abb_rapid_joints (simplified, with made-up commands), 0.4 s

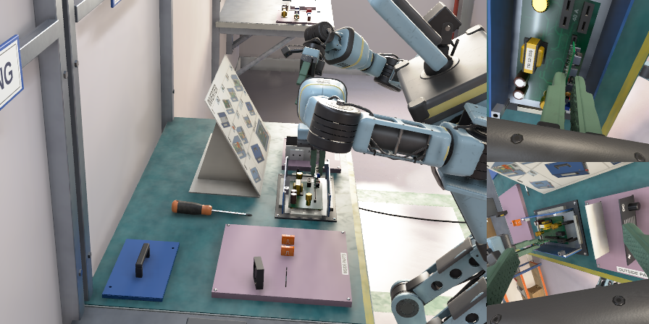R joints 64 70 -10 114 -65 80 42, 461 -304 177, 24 72 -65, 0 -67 -74, 110. L joints 134 17 -98 111 -80 82 3, 408 16 73, 0 0 -100, -100 0 0, 7. Torso joints 351. Base. Camera 482 1750 877, 6 -91 -41, -100 -8 3
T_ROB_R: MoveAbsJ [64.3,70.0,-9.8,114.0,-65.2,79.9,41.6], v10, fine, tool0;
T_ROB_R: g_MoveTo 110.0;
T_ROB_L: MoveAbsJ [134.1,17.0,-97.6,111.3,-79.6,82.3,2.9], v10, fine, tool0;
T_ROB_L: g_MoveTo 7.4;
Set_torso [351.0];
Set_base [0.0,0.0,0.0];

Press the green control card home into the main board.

T_ROB_L: MoveAbsJ [133.2,16.5,-98.9,112.0,-81.7,81.7,4.1], v40, fine, tool0;
T_ROB_L: g_MoveTo 0.5;
Set_base [-0.1,-0.1,0.0];
